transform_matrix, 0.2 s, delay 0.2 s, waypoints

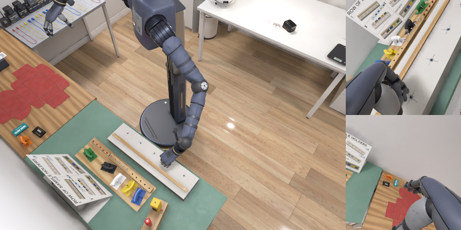R 512 -89 624, 0 0 -100, 98 17 0, 96, tips 15 -12 123, 21 106 124, 4 106 125, -13 107 122, -28 104 102. L 277 614 85, 1 0 -100, -99 12 -1, 0, tips 21 -44 80, 17 -48 124, 6 -44 74, -10 -40 66, -22 -38 60. Base. Camera 471 1151 1444, -23 -50 -84, -88 47 -3
right matrix: -0.174 0.985 -0.003 0.512 0.985 0.174 0.000 -0.089 0.001 -0.003 -1.000 0.624; gripper: 0.096; thumb: 0.015 -0.012 0.123; index: 0.021 0.106 0.124; middle: 0.004 0.106 0.125; ring: -0.013 0.107 0.122; little: -0.028 0.104 0.102
left matrix: -0.116 -0.993 0.008 0.277 -0.993 0.116 0.000 0.614 -0.001 -0.008 -1.000 0.085; gripper: 0.000; thumb: 0.021 -0.044 0.080; index: 0.017 -0.048 0.124; middle: 0.006 -0.044 0.074; ring: -0.010 -0.040 0.066; little: -0.022 -0.038 0.060
base: 0.000 0.000 0.000

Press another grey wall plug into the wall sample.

right matrix: -0.170 0.985 0.000 0.512 0.985 0.170 0.002 -0.090 0.002 0.000 -1.000 0.623
left matrix: -0.126 -0.992 0.004 0.273 -0.992 0.126 0.003 0.625 -0.004 -0.003 -1.000 0.059; thumb: 0.022 -0.044 0.080; index: 0.017 -0.048 0.125; middle: 0.006 -0.043 0.075; ring: -0.010 -0.040 0.067; little: -0.023 -0.039 0.060
